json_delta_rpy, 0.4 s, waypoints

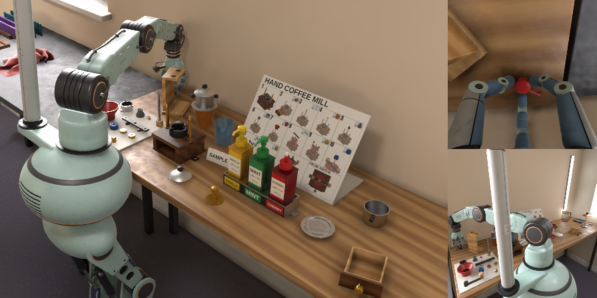R 622 311 26, 0 -1 -100, 59 81 -1, 32, tips 0 -24 146, 20 12 147, -21 12 147. Base. Camera -770 -1253 1036, 63 57 -53, 68 -73 3

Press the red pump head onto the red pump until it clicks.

{"arm": {"position": {"x": 0.0, "y": 0.0, "z": 0.5}, "grip": 0.07, "thumb": {"thumb_x": 0.0, "thumb_y": 3.5, "thumb_z": 0.2}, "index": {"index_x": -4.9, "index_y": -2.7, "index_z": -0.7}, "middle": {"middle_x": 3.4, "middle_y": -2.3, "middle_z": -0.8}}, "base": {"forward": -0.1, "left": -0.1, "turn_left": 0.0}}
